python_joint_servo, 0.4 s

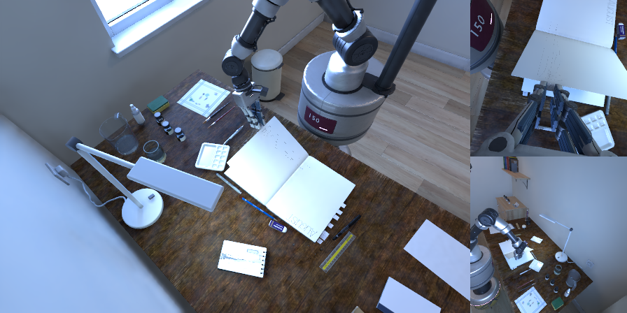R joints 36 32 114 24 49 -143, 380 -158 146, 1 37 -93, 100 -1 0, 15. Torso joints 22. Camera 884 284 948, -34 -42 -84, -67 74 -10
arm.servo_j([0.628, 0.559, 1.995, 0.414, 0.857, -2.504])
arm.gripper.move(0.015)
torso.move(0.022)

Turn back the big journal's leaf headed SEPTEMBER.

arm.servo_j([0.731, 0.840, 1.840, 0.490, 0.865, -2.686])
arm.gripper.move(0.011)
